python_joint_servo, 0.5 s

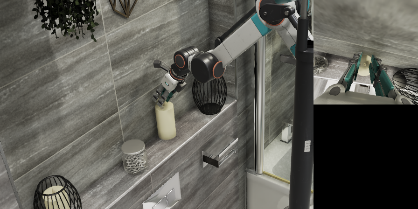R joints -37 43 133 4 55 -9, 675 498 177, 43 38 -82, 70 -72 3, 30. Torso joints 281. Camera -893 554 1095, 86 -2 -52, -8 -99 -10
arm.servo_j([-0.641, 0.750, 2.324, 0.063, 0.954, -0.156])
arm.gripper.move(0.030)
torso.move(0.281)

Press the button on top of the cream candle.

arm.servo_j([-0.642, 0.788, 2.347, 0.063, 0.957, -0.156])
